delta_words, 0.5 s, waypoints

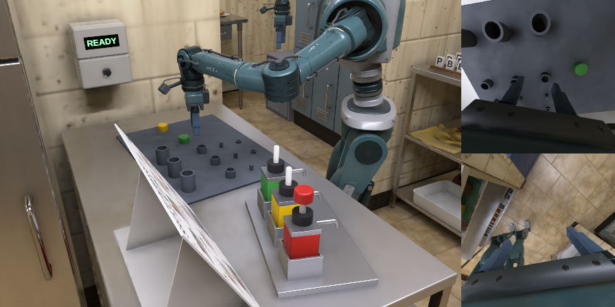R 208 387 1826, 0 100 0, 25 0 97, 110. L -116 488 1154, 0 100 1, -16 -1 99, 55. Base. Camera 1475, -1 45 89, 100 2 0

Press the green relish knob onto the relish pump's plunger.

R right 0 tipaway 0 L left 49 down 32 away 111 tipaway 0 B500500500
